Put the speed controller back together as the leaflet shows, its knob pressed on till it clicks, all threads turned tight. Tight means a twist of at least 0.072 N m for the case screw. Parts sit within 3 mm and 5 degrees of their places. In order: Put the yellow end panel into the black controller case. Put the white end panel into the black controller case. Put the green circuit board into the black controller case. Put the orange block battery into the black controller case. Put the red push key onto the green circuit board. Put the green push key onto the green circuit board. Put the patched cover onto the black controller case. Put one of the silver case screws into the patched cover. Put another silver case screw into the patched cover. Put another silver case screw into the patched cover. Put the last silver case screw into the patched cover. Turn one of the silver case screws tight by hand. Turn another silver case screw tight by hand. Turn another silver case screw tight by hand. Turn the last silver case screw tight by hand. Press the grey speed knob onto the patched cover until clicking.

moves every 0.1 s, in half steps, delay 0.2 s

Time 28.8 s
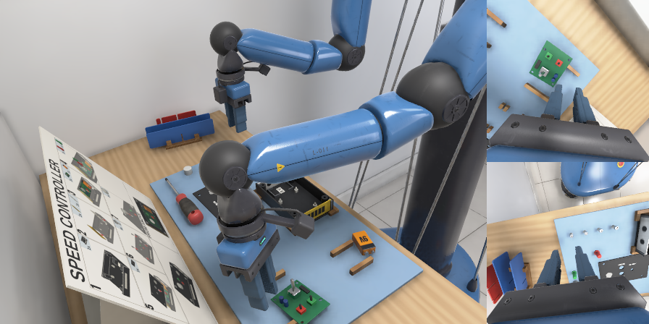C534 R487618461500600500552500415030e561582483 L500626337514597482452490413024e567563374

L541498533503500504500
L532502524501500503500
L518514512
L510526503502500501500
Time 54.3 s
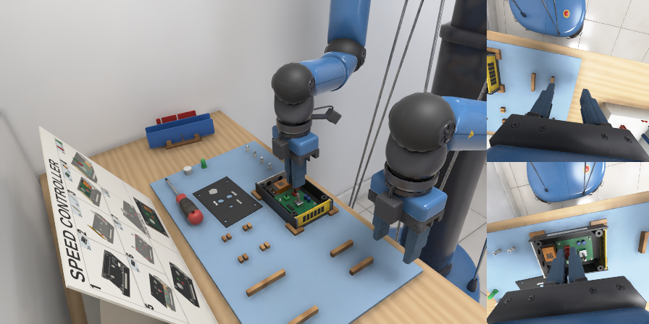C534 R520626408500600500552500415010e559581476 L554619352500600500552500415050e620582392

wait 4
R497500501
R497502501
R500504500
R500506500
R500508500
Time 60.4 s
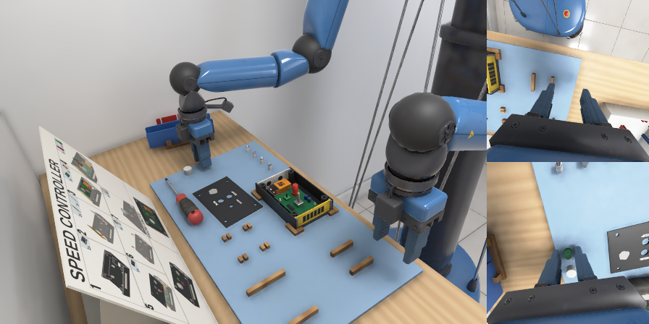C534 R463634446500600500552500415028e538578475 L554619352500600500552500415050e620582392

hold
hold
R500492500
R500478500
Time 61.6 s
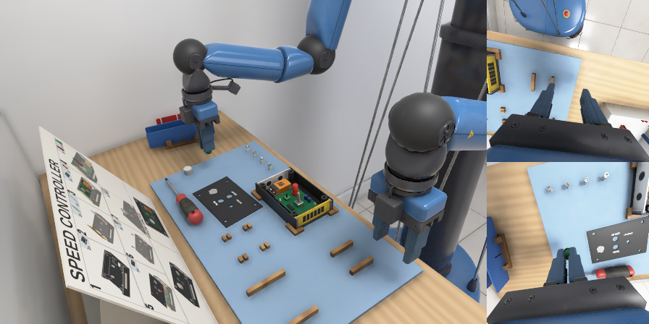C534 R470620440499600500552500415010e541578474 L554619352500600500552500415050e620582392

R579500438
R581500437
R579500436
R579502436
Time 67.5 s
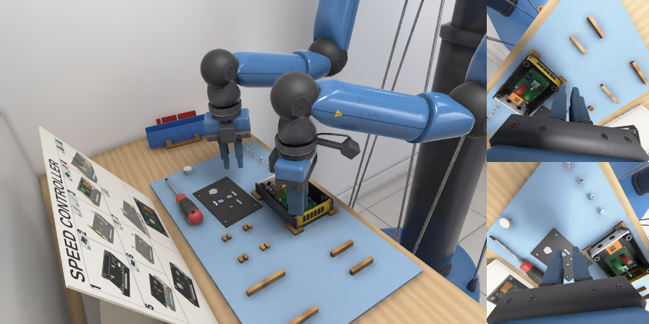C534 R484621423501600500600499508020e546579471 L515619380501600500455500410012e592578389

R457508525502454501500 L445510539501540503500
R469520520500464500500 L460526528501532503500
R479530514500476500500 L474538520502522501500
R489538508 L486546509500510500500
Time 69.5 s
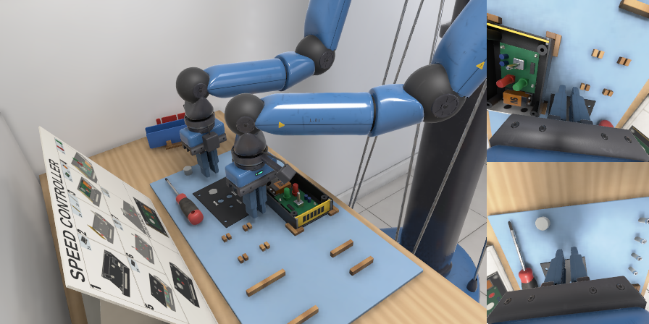C534 R469632433500600500581500558012e539578471 L497632394500600500419500442012e577571393

R501502498 L500502500
R503510495 L499512502
R503518495 L500520504
R502522496 L500522504
R505518496 L498516504
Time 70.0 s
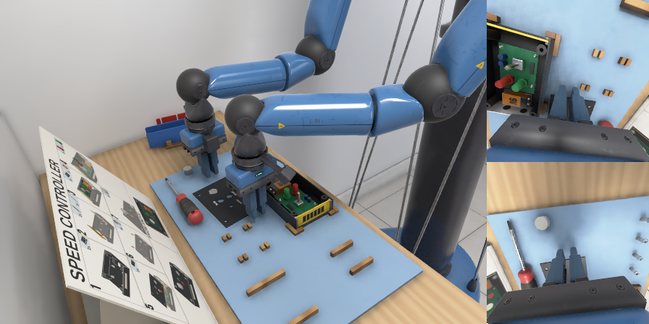C534 R469633432500600500581500558012e539578471 L497634394500600500419500442012e577571393

R506508494498500499500 L495508504
R506502494 L494502506
R506500494 L496500507
L496500507
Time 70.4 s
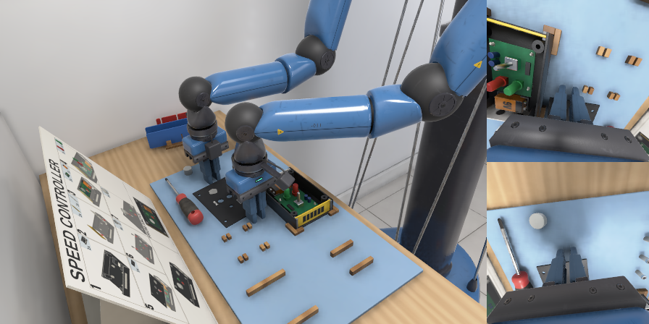C534 R470637431500600500581500558012e540578471 L496637395500600500419500442012e576571393

hold
hold
hold
R506492494 L496492507
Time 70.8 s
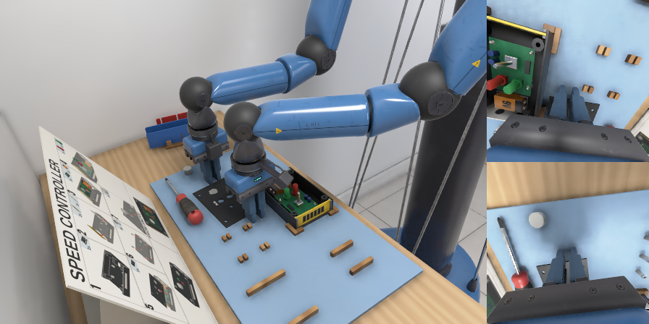C534 R470637431499600501581500558012e540578471 L496637395500600499419500442012e575570394

R506480494 L496480507
R504464493 L496462507
R506450494 L496448507
R511442492 L502442505
R520446492 L509444505502502501500
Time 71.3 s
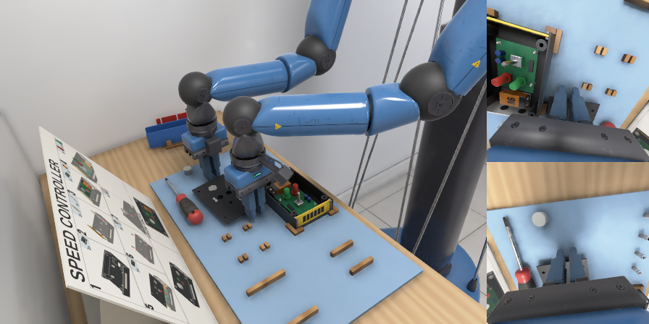C534 R470633431499600501581500558012e540578470 L496633395501600499419500442012e576570394

R539460491498502499500 L525458500
R557478487499504497500 L542476498504504502500
R574490485497504496500 L559488495504506502500
R584496483496504498500 L569494494
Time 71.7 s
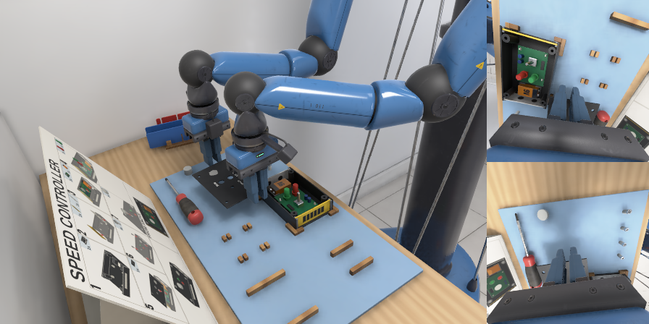C534 R474622431499600501582501558012e542578471 L500623394501600498418500442012e579572393

R588498483496504498500 L574498494504504502500
R590500484497504496500 L574498494504506502500
R585500484497504496500 L569498494502506501500
R578500485 L565498494502504501500
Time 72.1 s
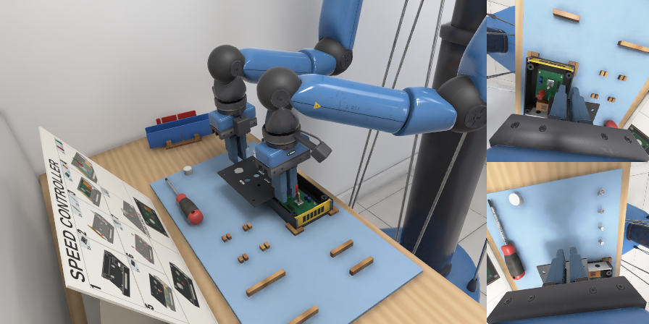C534 R490621428499600501584500555012e552581475 L515621391501600499417500445012e593578392

R565504485496502498500 L552502496504504502500
R550508488496502498500 L537508499
R530512491 L519512503
R514514491 L504512505502502501500
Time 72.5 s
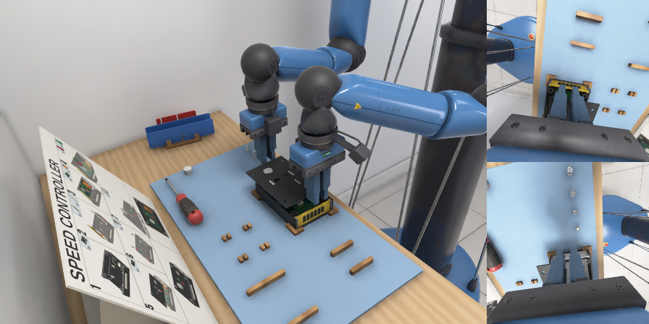C534 R506622426499600502585500552012e561582481 L529622389501600499415500447012e607581392

L497508505
hold
hold
R506498494496500498500
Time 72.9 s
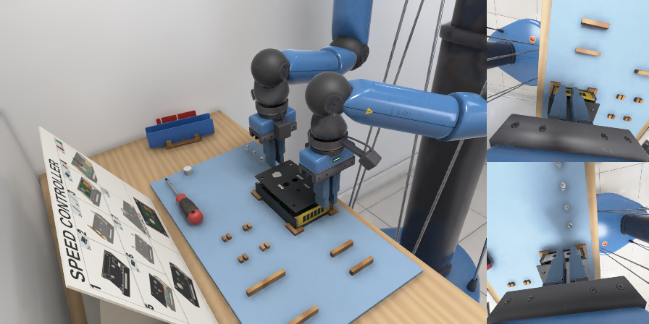C534 R509624426499600502586500552012e562582483 L533624388501600499415500448012e610581392

hold
R504498493
hold
hold
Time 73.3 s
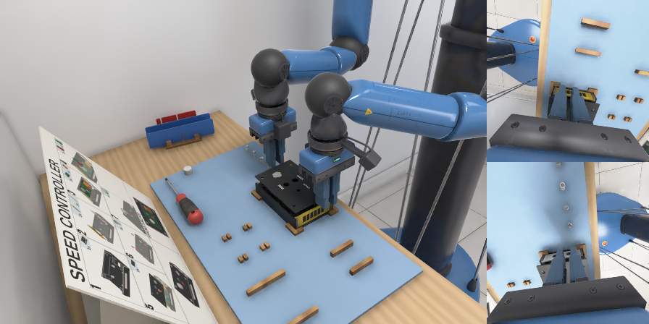C534 R510624426499600501586500552012e563582483 L533624388501600499414501448012e610581392

hold
R502498492
R502500492 L494500506
R504502493 L494502506
R504504493 L494504506
R504506493 L496504507
R504506493 L496504507
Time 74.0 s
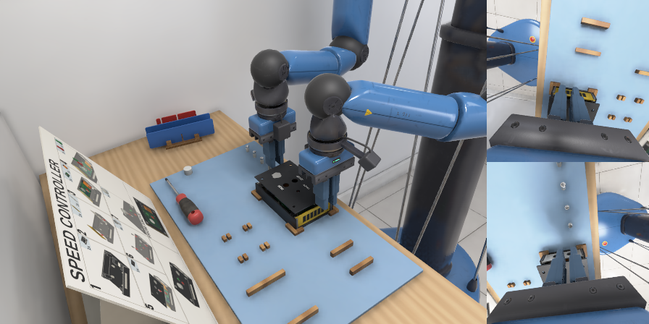C534 R509625426499600501586500552012e562582483 L533625388501600499415501448012e610581392

R504504493 L494504506
R504504493 L494506506
R504506493 L496506507
R504506493 L496504507
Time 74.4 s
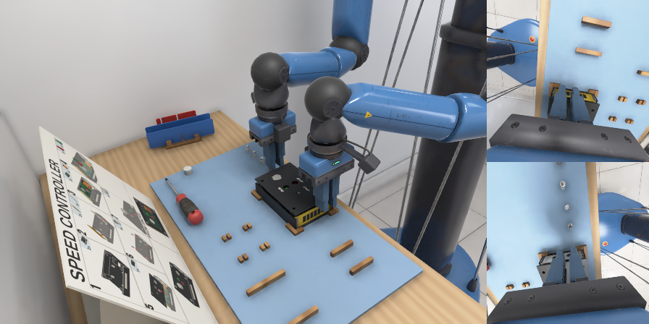C534 R509626426499600501586500552012e563582483 L533626388502600499415501448012e610581392

R504504493 L496504507
R504504493 L494504506
R504504493 L494504506
R504502493
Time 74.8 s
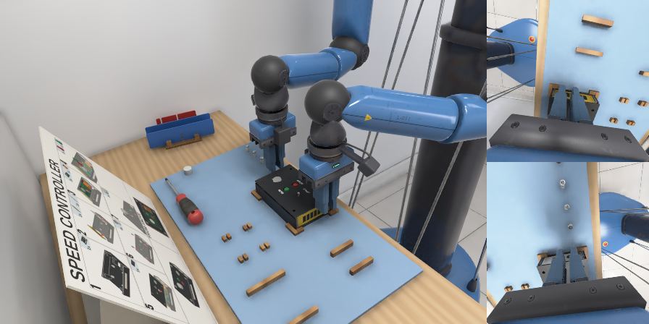C534 R509628426499600501586500552012e563582483 L533628388502600499415501448012e611581392

R504500493 L496500507
hold
hold
R502498496496500498512 L499498502
R500498500 L501498498
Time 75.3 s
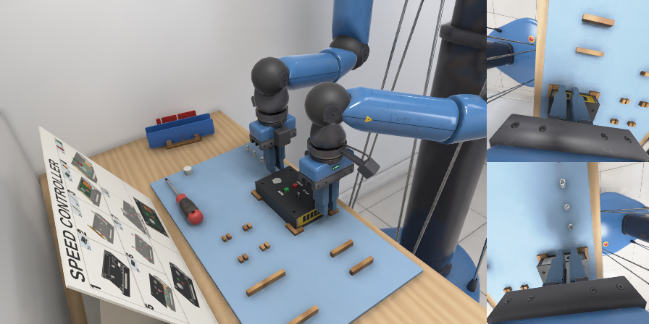C534 R509628426499600501586500552012e563582483 L532629388501600499415500448012e611581392

R497498505 L503496495
R495494509 L506494494
R496484507 L506484494
R496474507 L504474493
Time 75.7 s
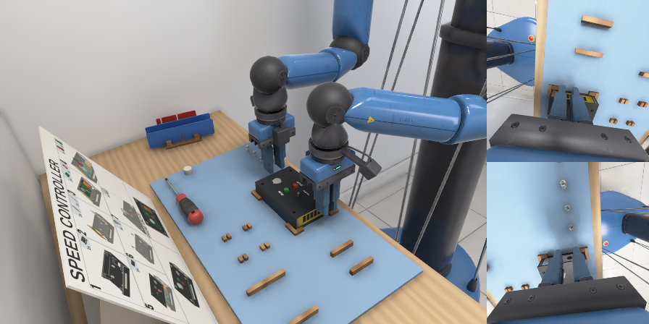C534 R509628426500600500586500552021e563582484 L533628387500600500414500448012e611582392

R497468510500506500500 L505468491500494500500
R497470514500514500500 L508468489500484500500
R495480527500530500500 L514476478500468500500
R494496537500542500500 L522486464500452500500
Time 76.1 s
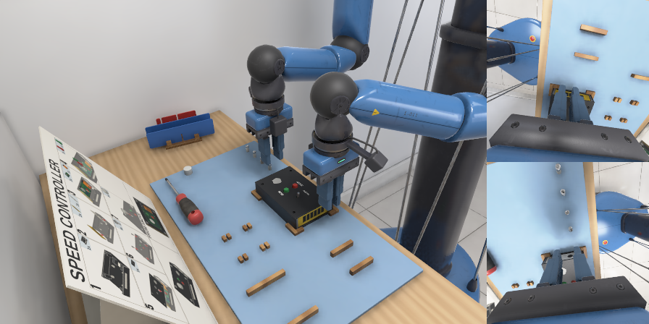C534 R508622428500600500587500549024e563582484 L534622385500600500416500445012e611582392

R494522537501542498500 L531492451500434500500
R495542531500534500500 L536496440500422500500
R498542517502520501500 L538498437500416500500
R499530506 L538498437500414500500
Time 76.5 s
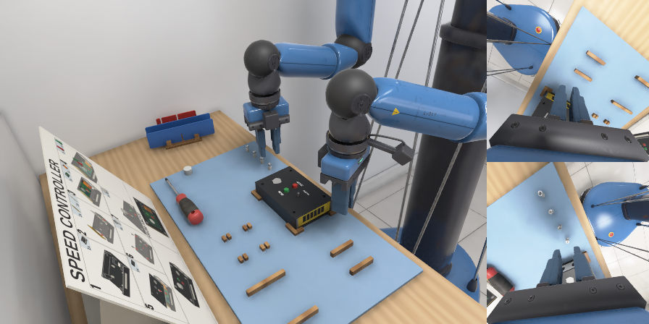C534 R506624436500600499598500522024e566582486 L539619376500600500446500416012e614582391

R499514502 L539498435498414499500
R500504500 L538498437498416499500
L535496444500426500500
L527498453500438500500
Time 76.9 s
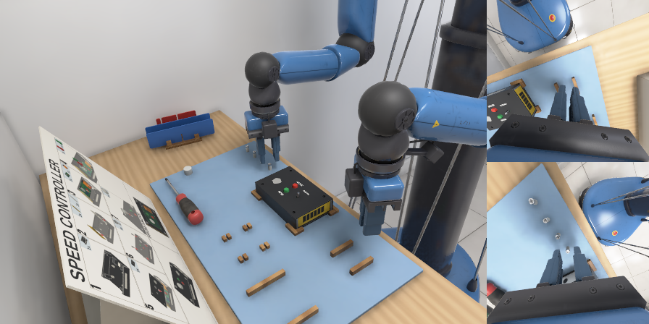C534 R506630438500600500599500516024e568582488 L548619362500600500509500400012e619582392

L519500469499456497500
L512500482499474497500
L505498491498488499500
hold
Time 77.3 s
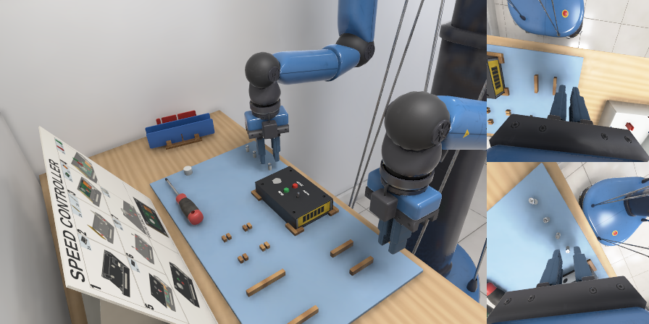C534 R506630437500600500599500516024e568582487 L553619353500600501549500413012e619582392

hold
hold
R500508500
R500516500
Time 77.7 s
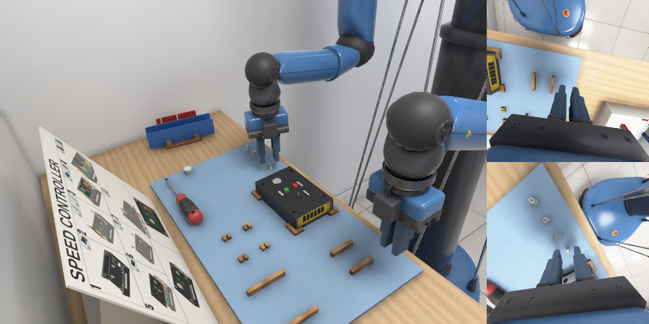C534 R506630437500600500599500516024e568582487 L553618352500600500552500415012e619582392

R500518500
R500514500
R500508500
hold
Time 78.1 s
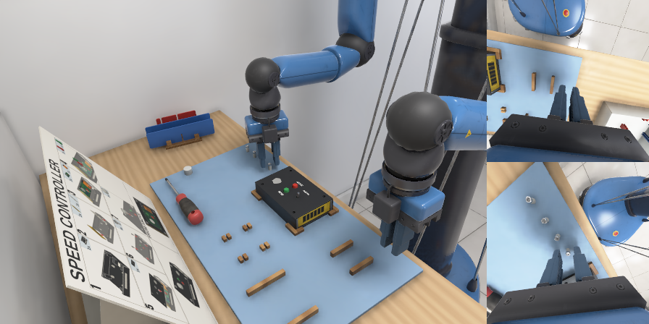C534 R506633437500600500599500516024e568582488 L553618352500600500552500414012e619582392

hold
hold
R500500500500500500476
hold
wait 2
